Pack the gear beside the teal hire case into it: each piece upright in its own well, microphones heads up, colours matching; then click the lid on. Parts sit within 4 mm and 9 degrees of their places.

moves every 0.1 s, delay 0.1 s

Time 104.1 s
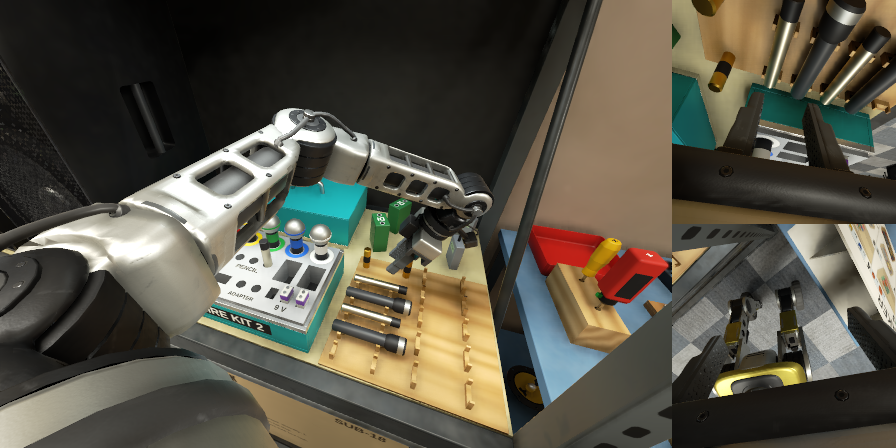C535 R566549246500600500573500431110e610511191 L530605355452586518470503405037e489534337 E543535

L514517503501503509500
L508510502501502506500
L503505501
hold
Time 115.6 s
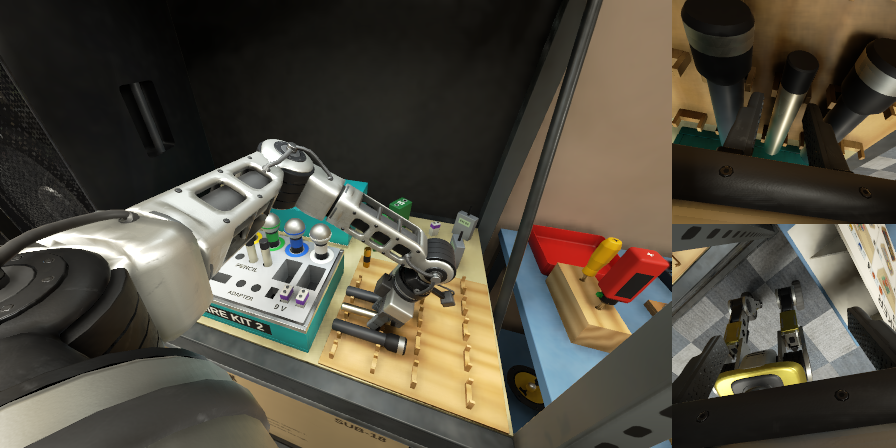C535 R566548246500600500573500431110e610511191 L519628337462592514465500406037e477543341 E543535

L500500500500500500463
hold
hold
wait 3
L500497500
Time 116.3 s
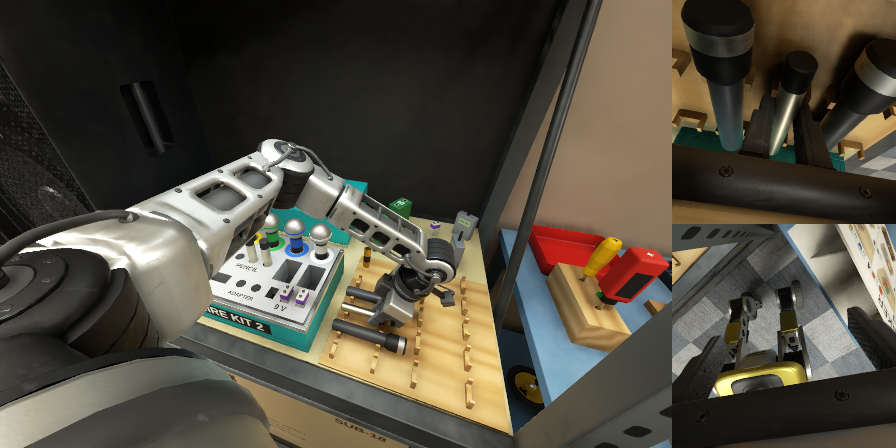C535 R566548246500600500573500431110e609511191 L519628337462592514465500406019e477543341 E543535

L500493501
L501483501499500497500
L500473501498500494500
L496463502496500490500
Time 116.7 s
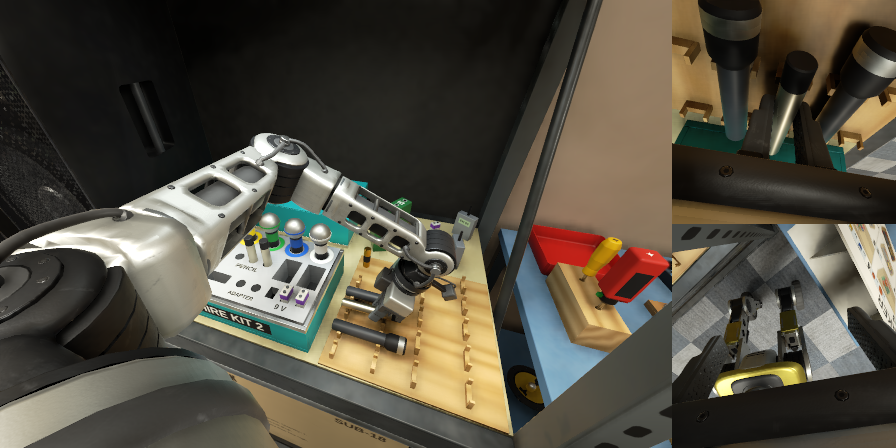C535 R566548246500600500573500431110e609511191 L519620337467593513465501406019e472539342 E543535

L492456504494500486500e453477505
L488454505493498484500e445478501
L484457506493497484500
L480462506494496484500
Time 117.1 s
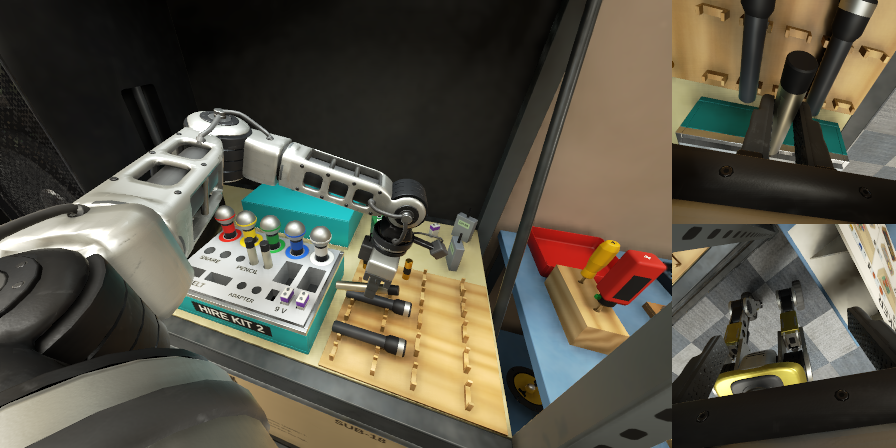C535 R566550246500600500573500431110e610511191 L515605339487599505467500406019e456533343 E543535

L478465507494495484500
L476471506494494484500
L475476506495493485500
L474480505496492485500
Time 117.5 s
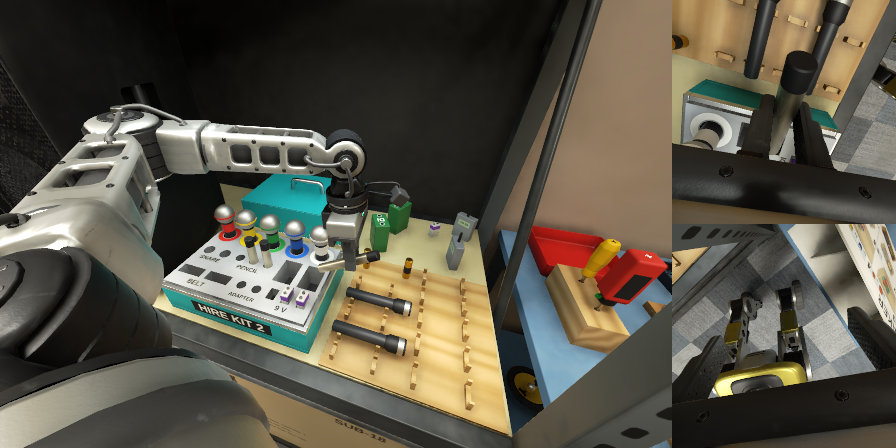C535 R566550246500600500573500431110e610511190 L503589342515599495476499403019e424532334 E543535

L473483505496492485500
L473487505497491485500
L474491505497491485500
L475494505498491485500
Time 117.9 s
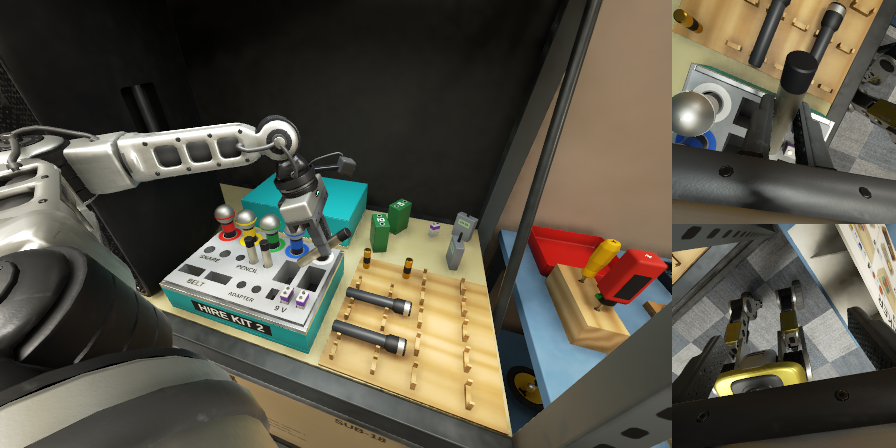C535 R566550246500600500573500431110e610511190 L491583345538592494489498401019e404537319 E543535

L476496505499490485500e470516460
L477497504499490485500
L477499504498490485500
L478500505499490486500
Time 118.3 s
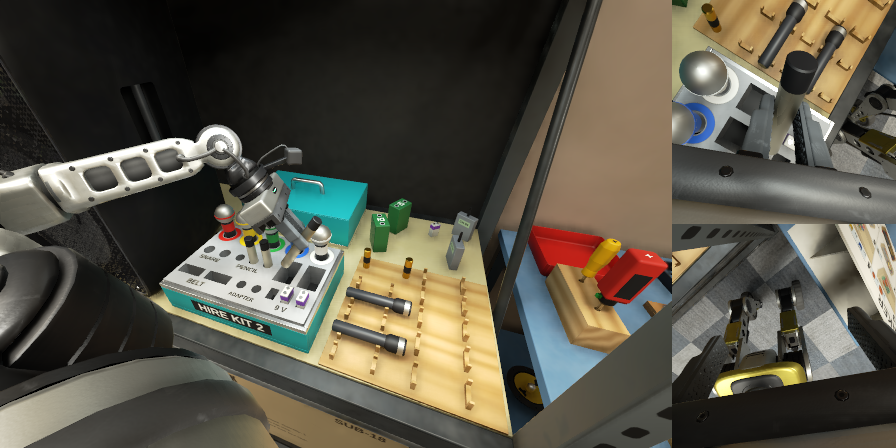C535 R566549246500600500573500431110e610511190 L481581347559580500504497400019e392543301 E543535

L477501505500490486500
L472505506501491486500
L465508508502491487500
L459511511503491489500e497522463
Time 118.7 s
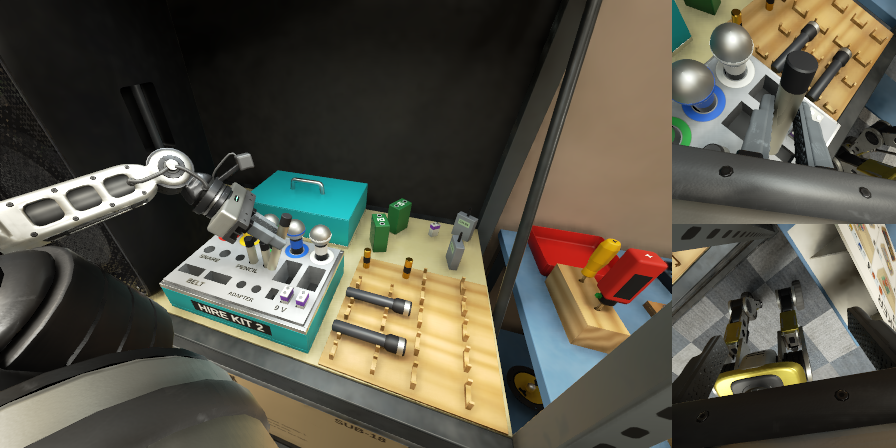C535 R566549246500600500573500431110e610511191 L468583350574566511518496402019e387550284 E543535

L456514514504490490500e501524467
L456515519505489490500e504524474
L458513523506489490500e506524483
L466508527506489490500e507521495
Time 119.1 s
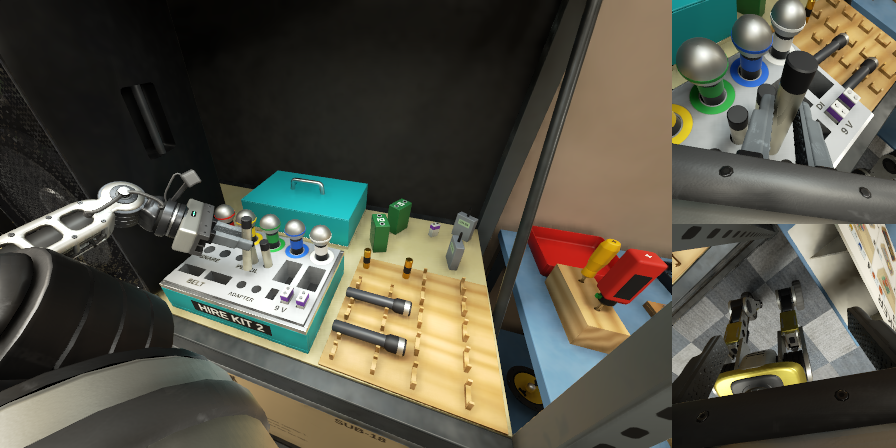C535 R566549246500600500573500431110e610511191 L451589357580554526531499405019e388558274 E543535

L475503528505490491500e507518503
L485500523503493493500
L493498515502496496500
L498497507501498498500
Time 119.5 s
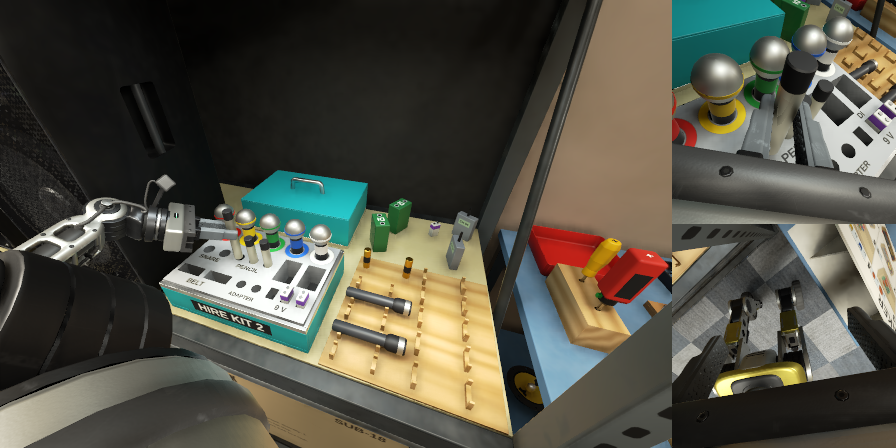C535 R566549246500600500573500431110e610511190 L441590367582541539543500410019e391566273 E543535

hold
L500500500
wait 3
L500501500
L500503501501500500500
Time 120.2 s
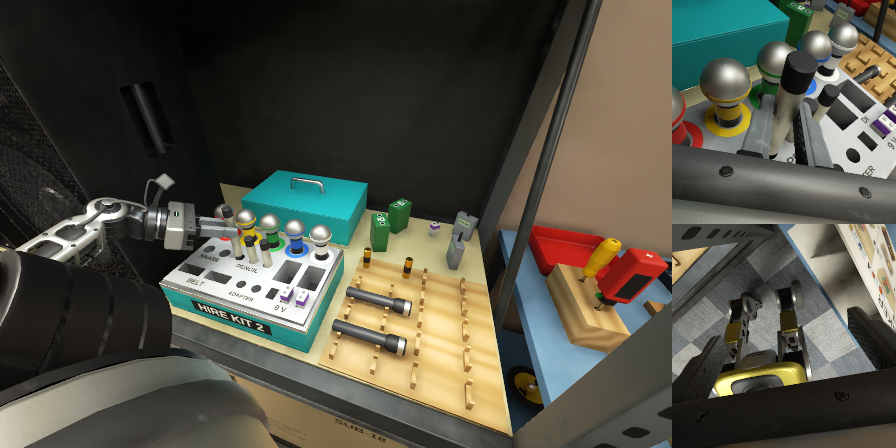C535 R566549246500600500573500431110e610511191 L441589368582540540544500410019e391567274 E543535

L500507501
L500511500
L500517500
L500524500
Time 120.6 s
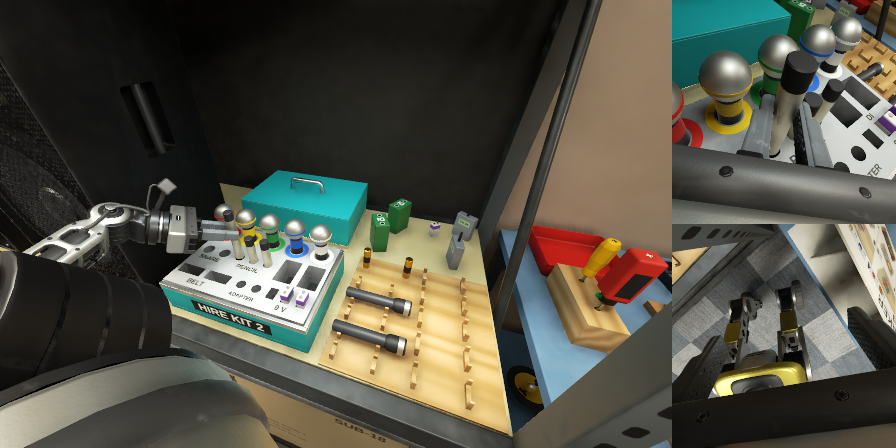C535 R566549246500600500573500431110e610511191 L441593368582540540543501410019e392569274 E543535

L500527500e502503502
L500527500e501501503
L500519500
L500510500
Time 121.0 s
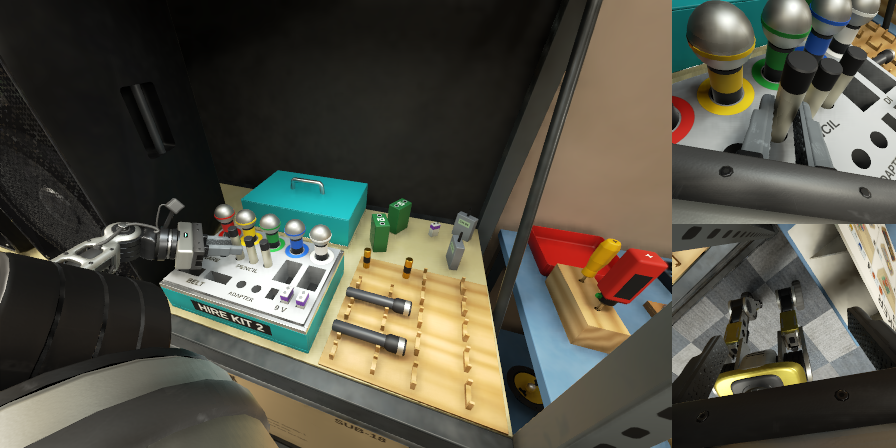C535 R566549246500600500573500431110e610511191 L441605368582540540544501410019e393571276 E543535

hold
L500501500
hold
hold
L500499500500500500510
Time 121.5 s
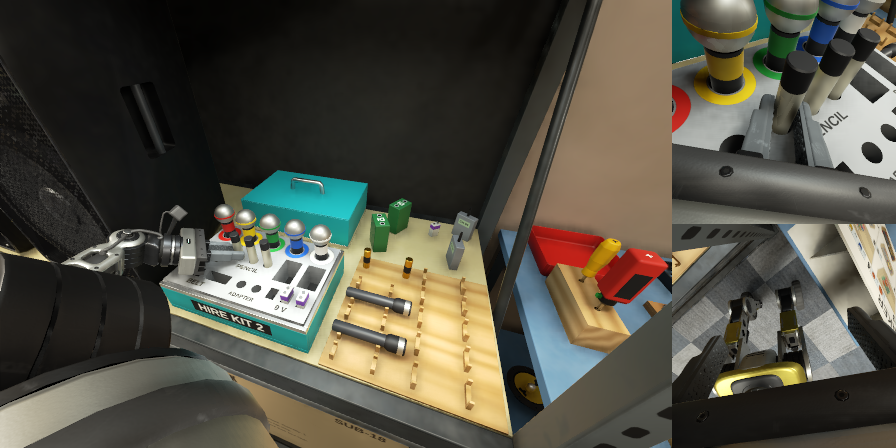C535 R566549246500600500573500431110e610511191 L441607369582540540544501410019e393571276 E543535

L500499500500500500508
hold
hold
L499500499
L497496498
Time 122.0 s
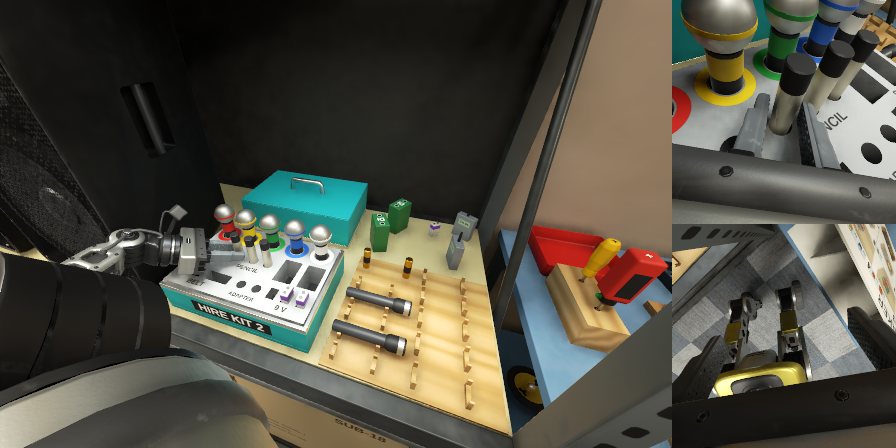C535 R566549246500600500573500431110e610511191 L441607369582540540544501410027e393571276 E543535

L493491497
L488482494
L483473491500500501515
L483466487499503505500
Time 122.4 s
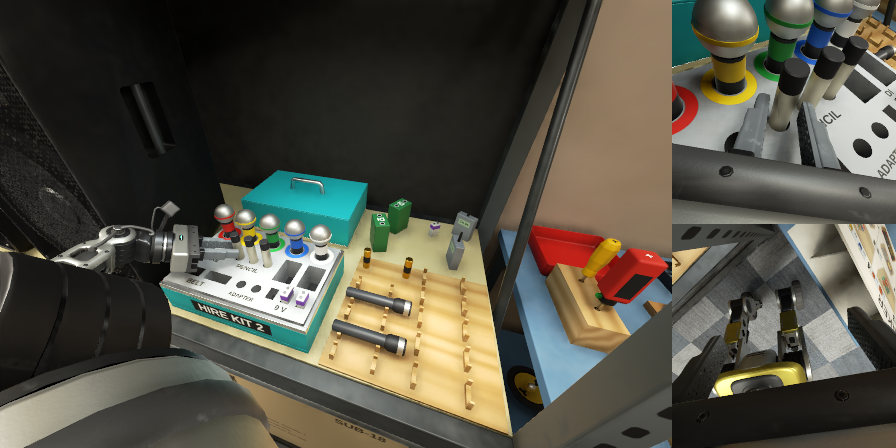C535 R566549246500600500573500431110e610511190 L437601366582540540544501410028e391567272 E543535

L487462485499505510500e489472491
L500461483499507514500e490470493
L514462482499508516500
L525465482499508517500
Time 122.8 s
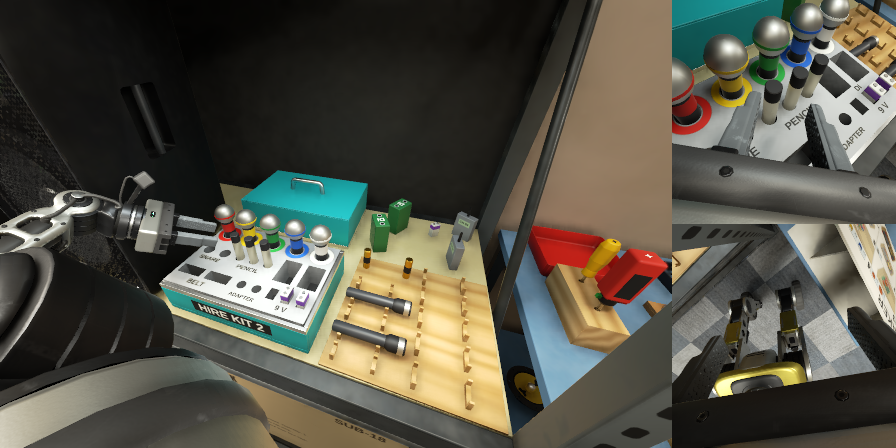C535 R566549246500600500573500431110e610511191 L433586360578552535537505407042e387557269 E543535

L531470482499508517500
L536474483499508516500
L539477483499508516500e499476520
L540482482499508517500e501480527
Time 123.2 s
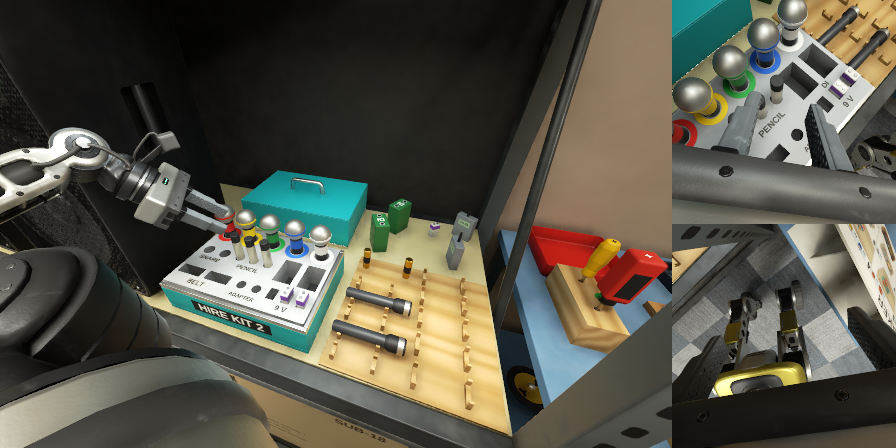C535 R566549246500600500573500431110e610511191 L448571352563574524521513403042e385539275 E543535

L541485482500507517500
L542489483500507517500
L542493483499507517500
L543497483499507517500
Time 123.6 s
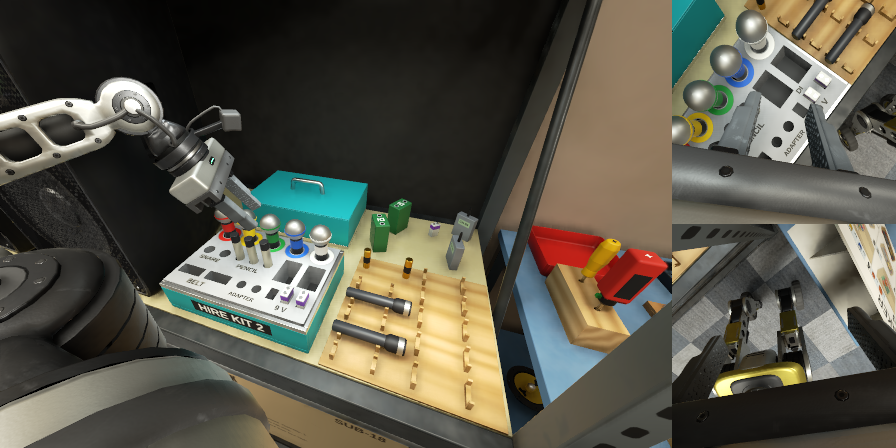C535 R566549246500600500573500431110e610511191 L467565344543588517506516402042e389531294 E543535

L543500483500507517500
L542505483500506517500
L541509483500506517500
L540514484500506517500e569518561
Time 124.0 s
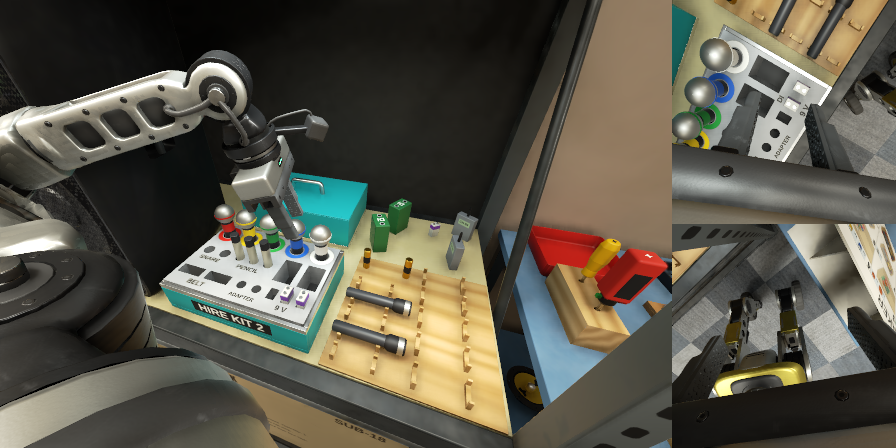C535 R566549246500600500573500431110e610511191 L483565337523596514494516402042e402532317 E543535

L538518484501506517500e574516548
L536522484501506518500e574509535
L533525486500506518500e567502524
L530530487500505517500e560493515
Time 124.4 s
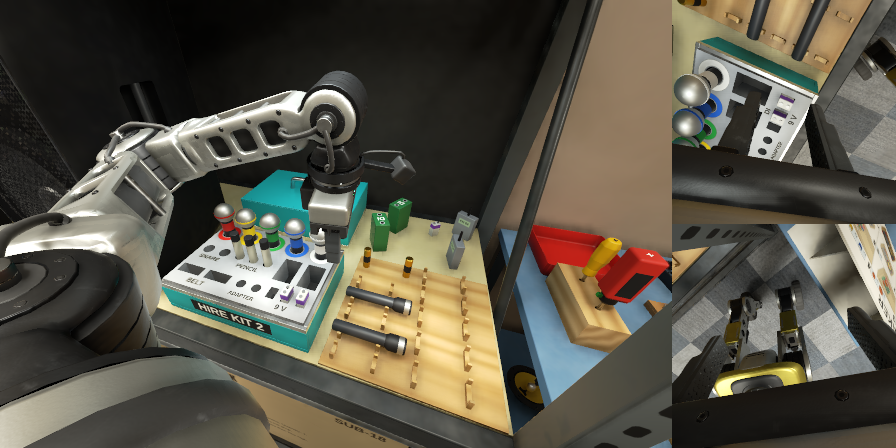C535 R566549246500600500573500431110e610511191 L500573330497599514481513403042e434539339 E543535

L527532488501505518500e559491509
Re500498500 L525533490500505518500e558490503
Re500499500 L523536492500505517500e556490498
L520538494500505516500e554491493
